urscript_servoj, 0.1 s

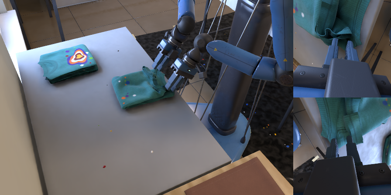R joints -58 -33 127 -31 -76 -25, 291 -86 37, 59 -1 -81, 81 -7 58, 22. L joints -59 -28 125 -31 -78 -34, 303 60 38, 58 0 -81, -81 8 -58, 20. Torso joints 654. Base. Camera 764 786 832, -31 -64 -71, -90 43 0
servoj([-1.0186, -0.5734, 2.2141, -0.5433, -1.3240, -0.4300]) # right
rq_move(197) # right
servoj([-1.0310, -0.4946, 2.1750, -0.5367, -1.3573, -0.5897]) # left
rq_move(201) # left
set_torso([0.654])
set_base([0.000, 0.000, 0.0000])

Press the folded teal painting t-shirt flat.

servoj([-0.9899, -0.5665, 2.2371, -0.4632, -1.3692, -0.4824]) # right
servoj([-1.0042, -0.4869, 2.1985, -0.4574, -1.4112, -0.6405]) # left
